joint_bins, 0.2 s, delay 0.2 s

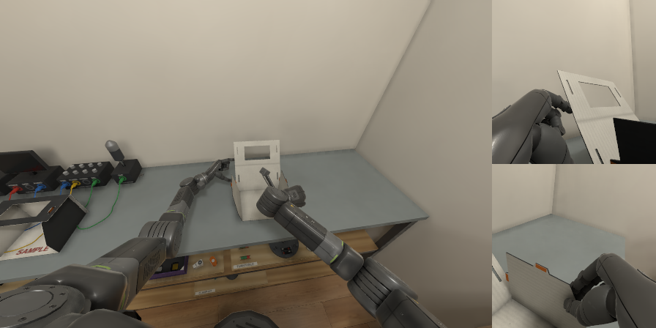R joints 46 5 -65 86 -14 -103 119, 547 -30 924, 49 8 -87, 50 -84 20, 0, tips 16 41 124, 20 53 126, 5 50 125, -12 45 120, -28 49 109. L joints 38 15 10 34 113 -58 -77, 652 254 912, 49 -78 -40, -70 -7 -71, 63, tips 14 8 123, 15 -97 125, 6 -44 74, -10 -40 66, -21 -39 59. Torso joints 364. Base. Camera 76 25 1466, 74 21 -64, 27 -96 0

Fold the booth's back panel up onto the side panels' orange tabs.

128 128 128 128 128 128 128 0 128 128 128 128 128 128 128 128 128 128 128 128 128 128 128 123 137 113 148 117 131 163 178 128 128 128 128 129 129 128 128 128 128 128 128 128 128 128 128 128 128 128
